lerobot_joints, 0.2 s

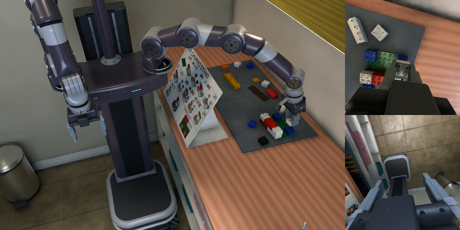R joints -11 3 25 125 0 27 11, 323 -134 224, 0 0 -100, 0 -100 0, 94. L joints 55 69 11 47 -8 45 42, 373 681 88, 0 17 -99, 100 5 1, 30. Torso joints 827. Base. Camera 1152 -14 975, -73 17 -66, 27 96 -6
{"right_j1.pos": -11.4, "right_j2.pos": 3.0, "right_j3.pos": 24.9, "right_j4.pos": 125.1, "right_j5.pos": 0.1, "right_j6.pos": 27.0, "right_j7.pos": 11.3, "right_grip.pos": 100, "left_j1.pos": 55.4, "left_j2.pos": 68.6, "left_j3.pos": 11.1, "left_j4.pos": 46.8, "left_j5.pos": -7.7, "left_j6.pos": 45.4, "left_j7.pos": 42.5, "left_grip.pos": 32, "t1.pos": 827.3, "forward.pos": 0.0, "left.pos": 0.0, "turn_left.pos": 0.0}

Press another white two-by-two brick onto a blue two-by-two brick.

{"right_j1.pos": -11.4, "right_j2.pos": 3.1, "right_j3.pos": 24.9, "right_j4.pos": 125.1, "right_j5.pos": 0.1, "right_j6.pos": 27.0, "right_j7.pos": 11.3, "right_grip.pos": 100, "left_j1.pos": 55.5, "left_j2.pos": 68.9, "left_j3.pos": 11.0, "left_j4.pos": 46.5, "left_j5.pos": -7.7, "left_j6.pos": 45.6, "left_j7.pos": 42.4, "left_grip.pos": 0, "t1.pos": 827.3, "forward.pos": 0.1, "left.pos": -0.2, "turn_left.pos": 0.0}
